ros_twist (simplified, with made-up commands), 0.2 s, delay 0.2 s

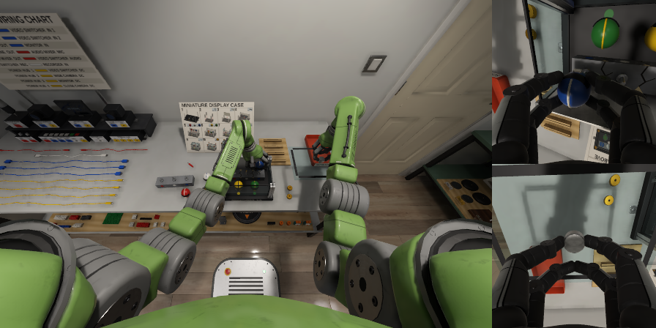R 568 -347 222, 0 0 -100, 0 100 0, 20, tips 18 -17 145, 18 19 146, -18 5 141, -18 -4 141. L 574 -69 139, 0 -34 -94, 0 94 -34, 26, tips 19 22 146, 18 -21 146, -18 -21 146, -18 23 146. Base. Head 0 55. Camera 108 -2 819, 57 0 -82, 0 -100 0

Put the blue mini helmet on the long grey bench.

right_twist: {linear: {x: 0.000, y: 0.000, z: 0.000}, angular: {x: 0.00, y: 0.00, z: 0.00}}
right_gripper: {position: 0.005}
right_thumb: {thumb_x: 0.000, thumb_y: 0.000, thumb_z: 0.000}
right_index: {index_x: 0.000, index_y: 0.000, index_z: 0.000}
right_middle: {middle_x: 0.000, middle_y: 0.000, middle_z: 0.000}
right_ring: {ring_x: 0.000, ring_y: 0.000, ring_z: 0.000}
left_twist: {linear: {x: -0.020, y: 0.099, z: 0.083}, angular: {x: 0.00, y: 0.00, z: 0.00}}
left_gripper: {position: 0.011}
left_thumb: {thumb_x: 0.000, thumb_y: 0.000, thumb_z: 0.000}
left_index: {index_x: 0.000, index_y: 0.000, index_z: 0.000}
left_middle: {middle_x: 0.000, middle_y: 0.000, middle_z: 0.000}
left_ring: {ring_x: 0.000, ring_y: 0.000, ring_z: 0.000}
cmd_vel: {linear: {x: 0.000, y: 0.000}, angular: {z: 0.00}}
head: {pan: 0.00, tilt: 0.00}
